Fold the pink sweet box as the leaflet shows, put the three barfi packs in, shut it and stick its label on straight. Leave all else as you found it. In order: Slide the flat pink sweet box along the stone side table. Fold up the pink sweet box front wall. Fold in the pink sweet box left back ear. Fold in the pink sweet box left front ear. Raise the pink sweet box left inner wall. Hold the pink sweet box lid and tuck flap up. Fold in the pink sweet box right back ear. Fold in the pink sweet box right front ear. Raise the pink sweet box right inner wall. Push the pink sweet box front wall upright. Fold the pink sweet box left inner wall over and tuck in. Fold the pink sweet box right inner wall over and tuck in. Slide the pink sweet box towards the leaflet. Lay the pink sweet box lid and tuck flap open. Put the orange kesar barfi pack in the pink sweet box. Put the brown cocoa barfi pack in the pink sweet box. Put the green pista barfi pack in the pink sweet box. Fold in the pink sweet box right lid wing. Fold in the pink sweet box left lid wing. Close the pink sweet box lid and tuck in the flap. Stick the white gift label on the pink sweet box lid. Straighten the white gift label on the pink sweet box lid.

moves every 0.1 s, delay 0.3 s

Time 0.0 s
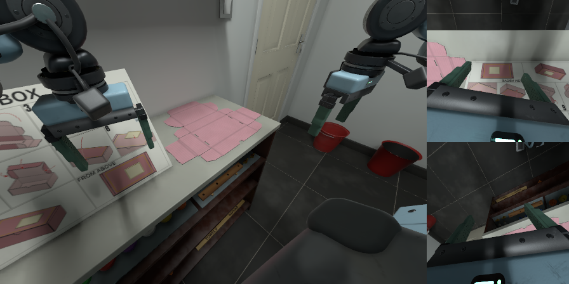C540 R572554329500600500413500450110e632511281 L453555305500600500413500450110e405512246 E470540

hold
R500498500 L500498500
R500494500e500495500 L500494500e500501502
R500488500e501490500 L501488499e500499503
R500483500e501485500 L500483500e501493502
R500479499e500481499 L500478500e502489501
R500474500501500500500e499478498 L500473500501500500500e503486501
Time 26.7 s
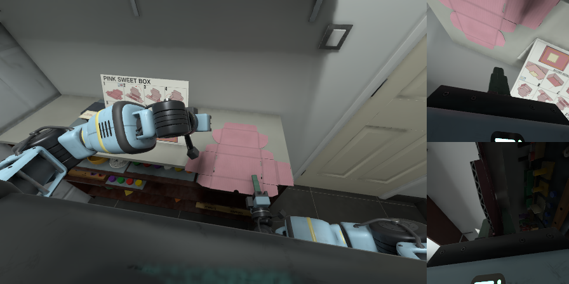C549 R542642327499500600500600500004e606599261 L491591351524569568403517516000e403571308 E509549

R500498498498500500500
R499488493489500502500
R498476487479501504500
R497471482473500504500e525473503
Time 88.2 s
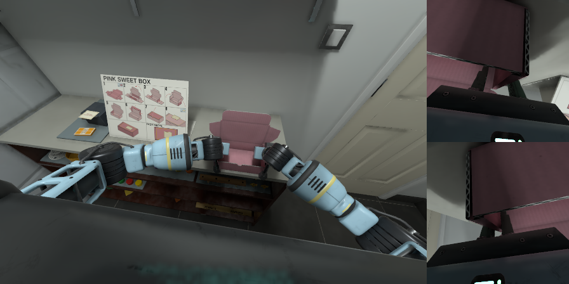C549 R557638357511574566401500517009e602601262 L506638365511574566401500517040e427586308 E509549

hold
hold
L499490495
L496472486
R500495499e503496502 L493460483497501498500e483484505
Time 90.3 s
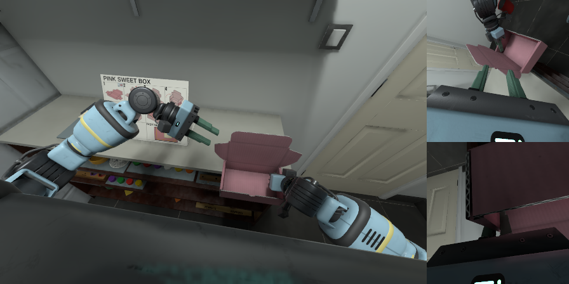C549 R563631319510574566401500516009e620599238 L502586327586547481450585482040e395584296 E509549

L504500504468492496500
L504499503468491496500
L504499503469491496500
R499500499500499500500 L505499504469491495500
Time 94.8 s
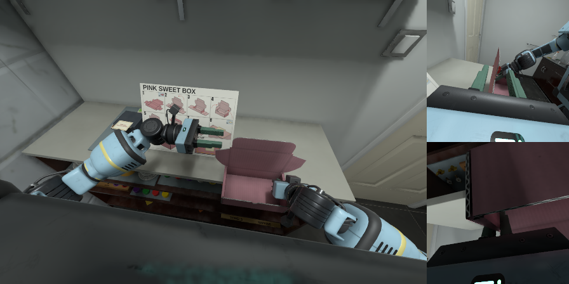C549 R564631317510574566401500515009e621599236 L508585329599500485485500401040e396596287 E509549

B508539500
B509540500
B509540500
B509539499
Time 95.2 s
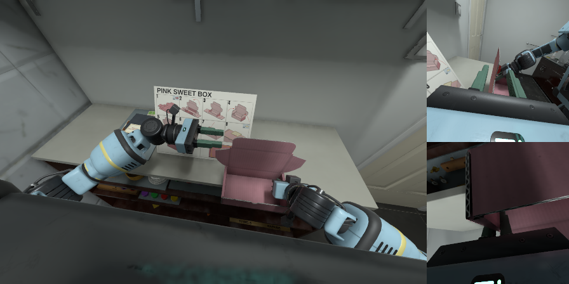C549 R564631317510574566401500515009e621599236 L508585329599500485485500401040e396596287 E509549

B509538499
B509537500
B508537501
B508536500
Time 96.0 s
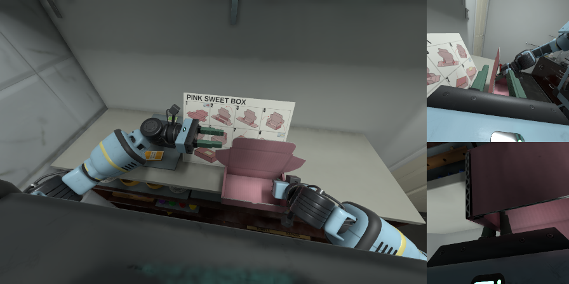C549 R564631317510574566401500515009e622599237 L508585329599500485485500401040e396596287 E509549

B507529500
B506528500
B506526500
B505525500
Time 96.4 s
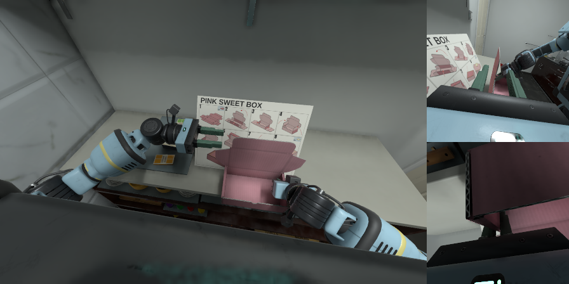C549 R564631317510574566401500515009e622599237 L508585329599500485485500401040e396596287 E509549

B505523500
B505521500
B504518500
B503516500
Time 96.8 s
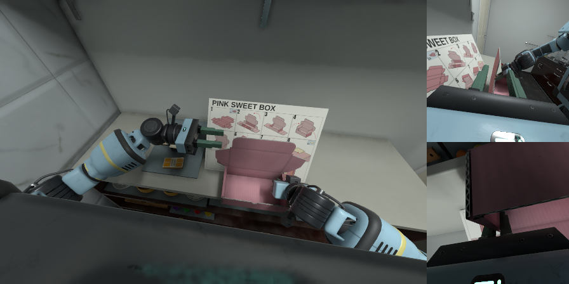C549 R564631317510574566401500515009e622599236 L508585329599500485485500401040e396596287 E509549

B503514500
B503512500
B502509500
B502507500
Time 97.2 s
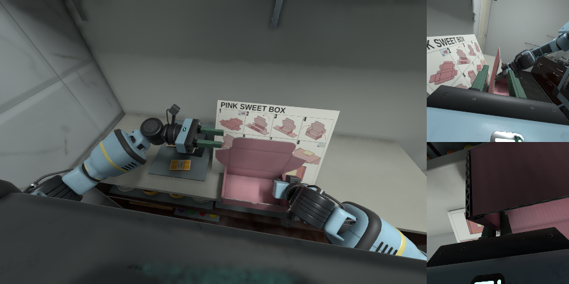C549 R564631317510574566401500515009e622599237 L508585329599500485485500401040e396596287 E509549

B501505500
hold
hold
hold
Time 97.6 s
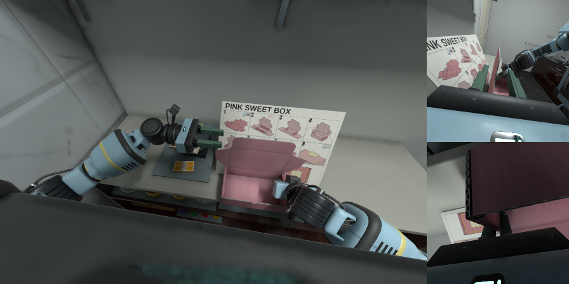C549 R564631317510574566401500515009e622599236 L508585329599500485485500401040e396596287 E509549

hold
hold
hold
hold
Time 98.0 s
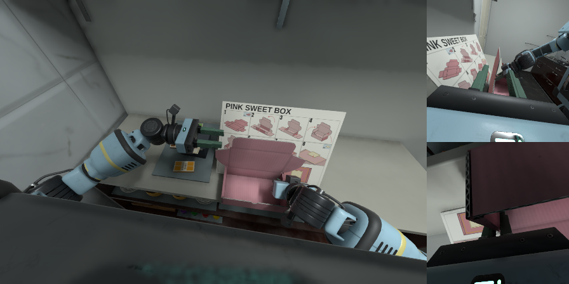C549 R564631317510574566401500515009e621599237 L508585329599500485485500401040e396596287 E509549

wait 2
R501506500 L501506501
R503513500 L503512501
R503516500 L504515501
R503514500500501500500 L503514501
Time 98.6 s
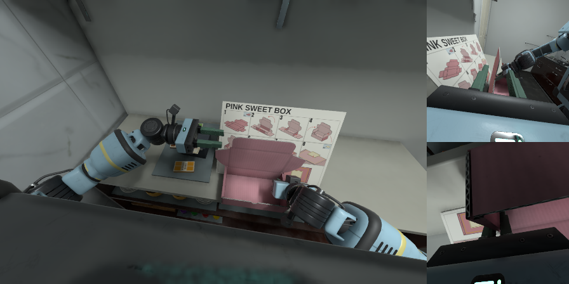C549 R564632317510574566401500515009e621599236 L508586329599500485485500401040e397596287 E509549

R502508500 L501509501
hold
L500500500
hold
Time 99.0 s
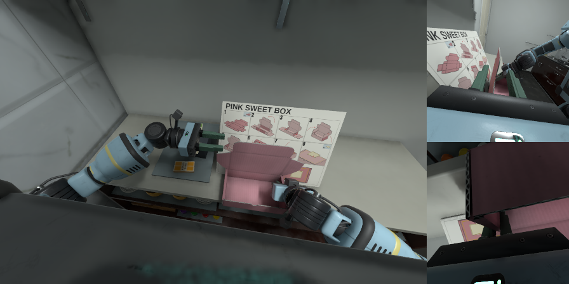C549 R565638317511574566401500516009e621600234 L509592329599500485485500401040e399599286 E509549

hold
L511500498501500500495
L523500495502500500500
L528500494502500500495
L525500495502500500500
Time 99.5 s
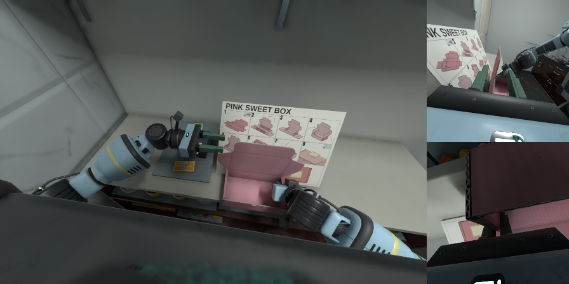C549 R565638317511574566401500516009e621600234 L511592329599500485485501401035e400599287 E509549

L514500497501500499494
L504499499
hold
hold
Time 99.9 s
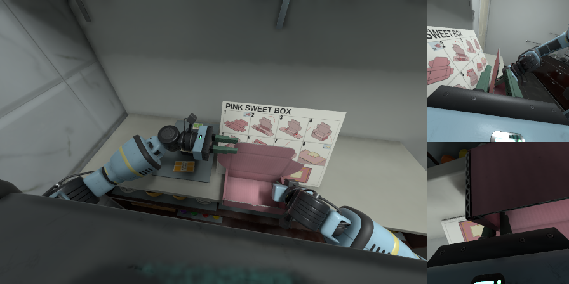C549 R565638317510574566401500516009e621600234 L521592327599500484484503401024e406601289 E509549

L500500501500500501492
hold
L500500500500500500493
hold
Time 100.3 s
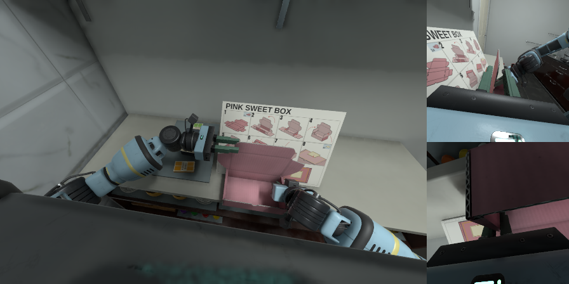C549 R565638317511574566401500516009e621600234 L521592327599500484484503401016e406601289 E509549

L500500500500500500497
hold
L500500500503500499497
L500501497514500498500
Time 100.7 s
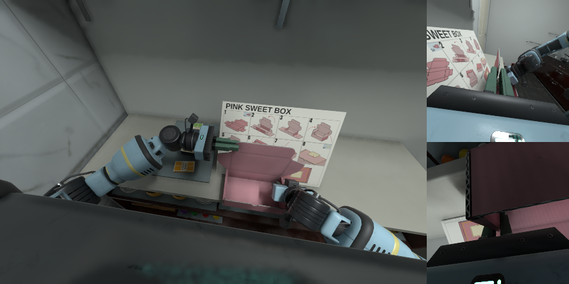C549 R565638317511574566401500516009e621600234 L521592327599500484484503401003e406601289 E509549

L499502494527499496500
L499503493533499495500
L499504494534499495500
L500505495535499495500e502508491
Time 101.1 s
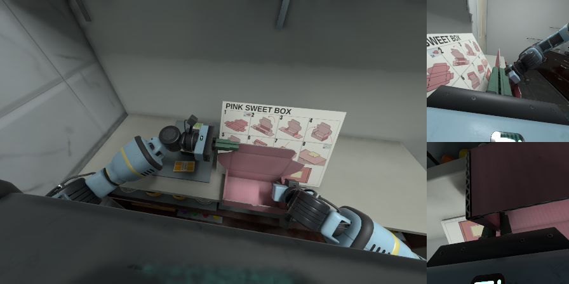C549 R565638317511574566401500516009e621600234 L521592326599500484485518403002e406601288 E509549

L500506495535499495500
L500507496535499495500
L500507497535499496500
L500508498534499496500
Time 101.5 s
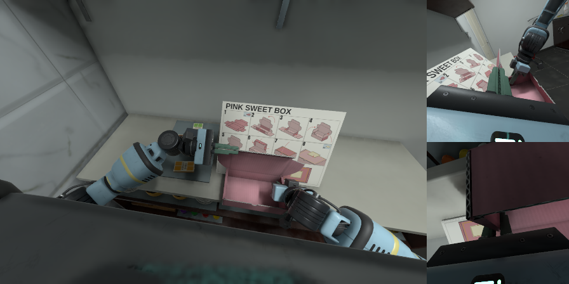C549 R565638317511574566401500516009e621600234 L520594323599499485489564424002e407606284 E509549

L500508498535499495500
L500508499535499495500
L500508500534498495500
L500508501534498495500
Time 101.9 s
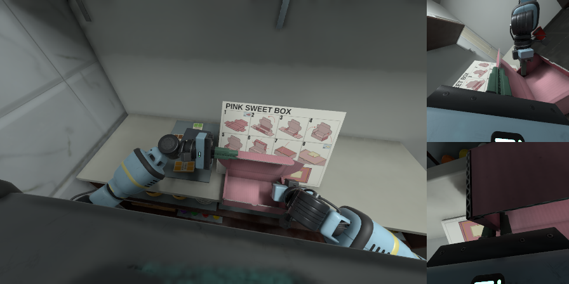C549 R565638317511574566401500516009e621600234 L520597321599500484496596472002e411611278 E509549

L500506502530498495500e504505495
L500500502507499498500e499500500
L500494501483499502500
L500491500471499504500
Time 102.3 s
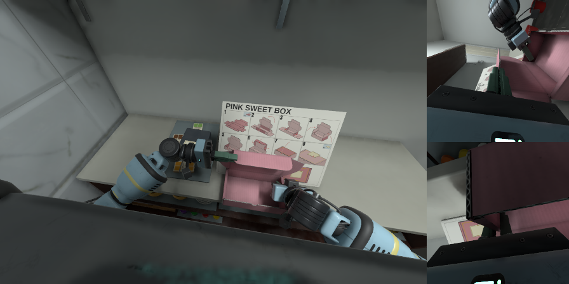C549 R565638317510574566401500516009e621600234 L520601320599500484503598520002e413614275 E509549

R500501499 L499492500469499504500
L500492501469500504500
L500492503469500504500
L500493503469500504500
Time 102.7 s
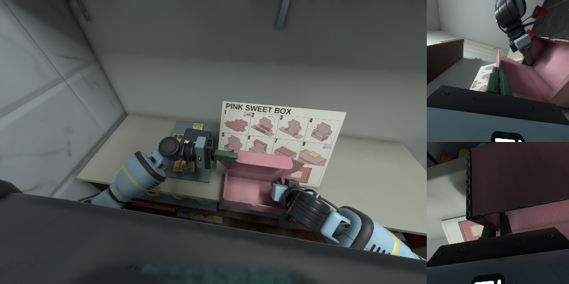C549 R565638317510574566401500516009e621600234 L520598321599501485497599484002e411611278 E509549

L500493503472500503500
L500496501483500502500
L501498500494500500500
hold
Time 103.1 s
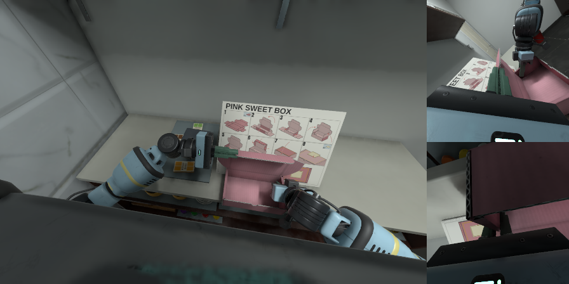C549 R565638317511574566401500516009e621600234 L520595322599501485491581442002e409608281 E509549

hold
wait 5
R500501500500500500521 L501500499500500499540
L501500499500500499540
L501500500500500499540
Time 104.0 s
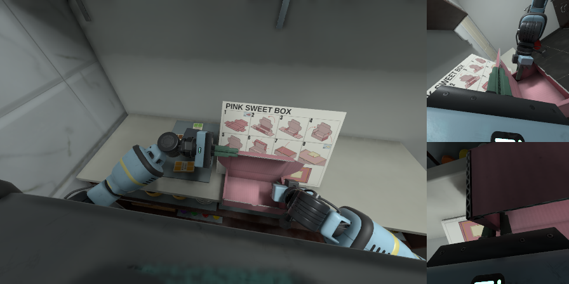C549 R565638317511574566401500516009e621600234 L520595322599501485490578438002e408608282 E509549

L500500501500500500540
L500500500500500500540
L500500500500500500540
L500500500500500500540
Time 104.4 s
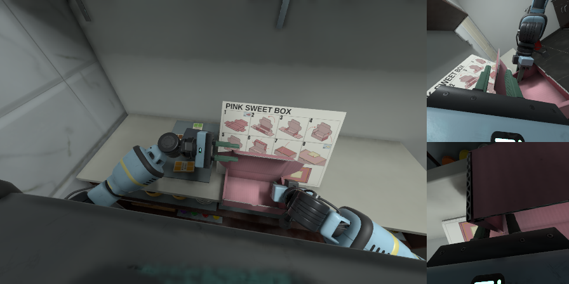C549 R565638316511574566401500516030e621600234 L520594322599500485491578438046e409608281 E509549

L500500500500500500528
hold
hold
R500491497495500501500 L490501502501500501500
